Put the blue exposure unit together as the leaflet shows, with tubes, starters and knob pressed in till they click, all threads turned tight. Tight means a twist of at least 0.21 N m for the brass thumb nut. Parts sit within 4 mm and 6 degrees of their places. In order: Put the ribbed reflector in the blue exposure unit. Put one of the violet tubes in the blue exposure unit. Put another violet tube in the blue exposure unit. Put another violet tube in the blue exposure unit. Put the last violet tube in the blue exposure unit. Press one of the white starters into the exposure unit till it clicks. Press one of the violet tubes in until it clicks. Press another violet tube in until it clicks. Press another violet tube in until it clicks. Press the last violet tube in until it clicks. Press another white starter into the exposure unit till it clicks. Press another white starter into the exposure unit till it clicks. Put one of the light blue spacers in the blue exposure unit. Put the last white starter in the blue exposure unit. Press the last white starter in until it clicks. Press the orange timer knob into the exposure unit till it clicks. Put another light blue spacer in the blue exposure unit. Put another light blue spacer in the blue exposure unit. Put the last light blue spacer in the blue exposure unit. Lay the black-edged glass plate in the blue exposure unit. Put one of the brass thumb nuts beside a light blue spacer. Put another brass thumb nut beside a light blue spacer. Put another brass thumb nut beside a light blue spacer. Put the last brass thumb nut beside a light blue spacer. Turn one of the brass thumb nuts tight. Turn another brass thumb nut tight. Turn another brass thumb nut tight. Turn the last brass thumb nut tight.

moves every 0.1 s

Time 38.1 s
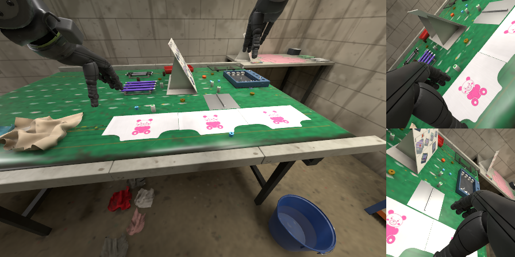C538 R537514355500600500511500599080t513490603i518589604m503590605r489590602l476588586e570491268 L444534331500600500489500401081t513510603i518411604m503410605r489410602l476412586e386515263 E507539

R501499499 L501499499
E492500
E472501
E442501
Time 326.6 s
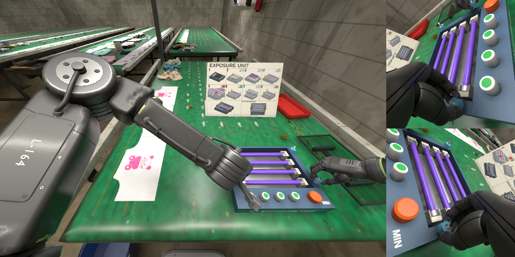C542 R603603305500600500435500576009t512530605i521553605m505549604r491536547l482535543e625558215 L535602304498600503424500435010t512475604i520453605m505451606r491464547l482465543e452526308 E500542

R499506500 L499506499
R499506500 L499506499
Li499504499m500509496
hold
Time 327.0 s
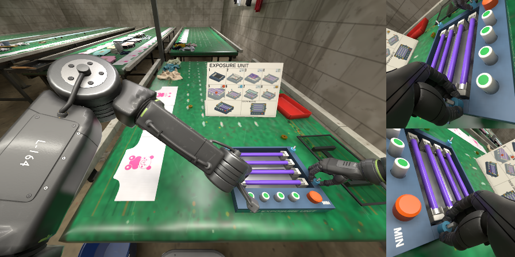C542 R603605305500600500435500576008t512530605i521553605m505549604r491536547l482535543e625558215 L535604304498600503424500435010t512475604i519453605m505451606r491464547l482465543e453527308 E500542

Rm500499500
Rt503512496i498490497
Ri497489496
Ri498490497m500498499 Lt500487496
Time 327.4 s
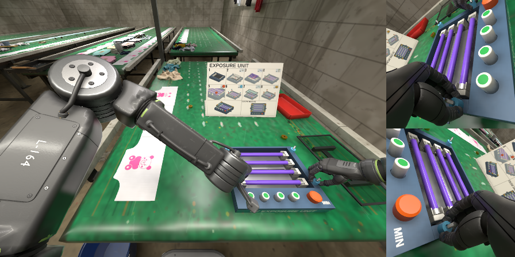C542 R603605305500600500435500576008t512530605i521553605m505550605r491536547l482535543e625558215 L535604304498600503424500435010t512475604i519453605m506451606r491464547l482465543e453527308 E500542

Rt501506499i499495499m500499500 Lt500494498i500502499m500504498
R500499499t500499500i501500500m500501500 L500499499t500501500i500499500m500499500
Ri500501500
Rt500498500i500502500m500502500 Lt500501500i500498500m500498500
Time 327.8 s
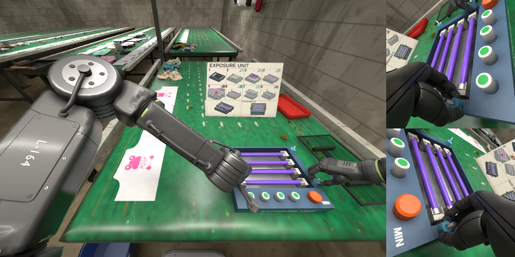C542 R603605305500600500435500576011t512529605i521554606m505550605r491536547l482535543e625558215 L535604304498600503424500435013t512476605i519452605m506450606r491464547l482465543e453527308 E500542

R499492499t500498500i500502500m500503500 L499492499t500502500i500498500m500498500
R499481499t500497500i500503500m500504500 L499482499t500503500i500496500m500497500
R498468499t500493500i500505500m500506501r500498502l500499501 L498470499499500499500t500505500i500491500m500492500r500500501l500501502
R499459499i499503500r500498505l500498505 L499461499498500498500t501503500m500493499r500502505l500501505
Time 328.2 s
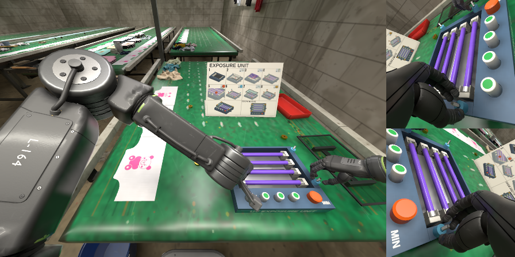C542 R603600305500600500435500576018t512525605i521558606m505554605r491535547l482535543e625558215 L535600304498600503424500435020t512479605i519448605m506446606r491464547l482466543e451524307 E500542

R499458499i499501500r500499504l500499503e502502506 L499459499t501500500r500501504l500501503e487478490
R499461499m500502500r500500503l501499505 L499462499498500499500m499499500r501503504e489480490
R499471499r500501503 L499473499498500499500t500499500r501502503l501501502e491486493
Ri500499500l501499503 L499484499
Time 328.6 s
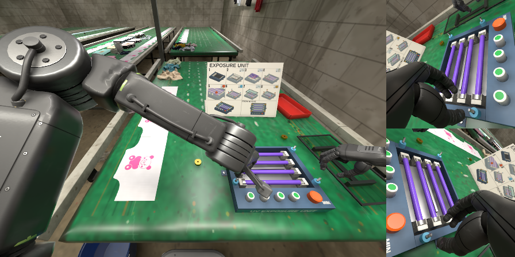C542 R603587305500600501435499576025t512521605i520559606m505558605r491534552l482533548e626558217 L535587304499600501424500435025t513480605i520442605m505442605r492467552l482467547e447518304 E500542

Rr500500503 Lr500499503l501500503
Rl500500501 Ll500500502
Rl500500501 Lr499499501
R499499499r500500501 Lr500500501l500500501
hold
Lt500504501i500495502m500504497
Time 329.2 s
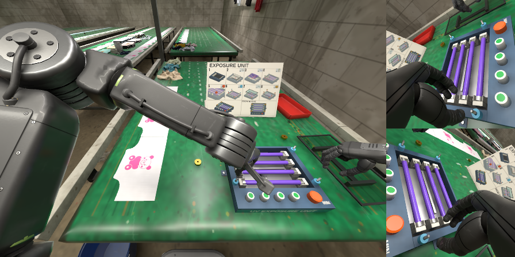C542 R603586305500600500435500576024t512521605i520558606m505558605r492534555l482533550e626558217 L535585304500600500424500435026t513480605i520442605m505442606r492467555l482467550e446517303 E500542

Lt500513501i498484502m499515487
Lt500524500i496475500m499520473
Lt500526498i494475497m500516465
Lt500520497m501507471
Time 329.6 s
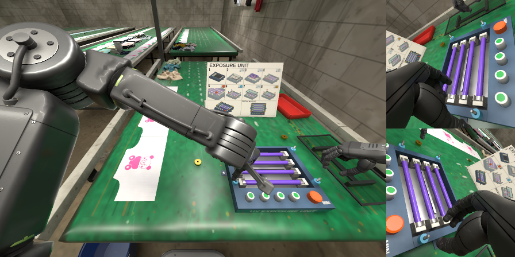C542 R603586305500600500435500576024t512521605i520558606m505558605r492534555l482533550e626558217 L535585304500600500424500435048t512500605i516418606m504462580r492467555l482467550e446517303 E500542

Lm501502486
Lm501501494
Li499499500m500500497
Lm500500497
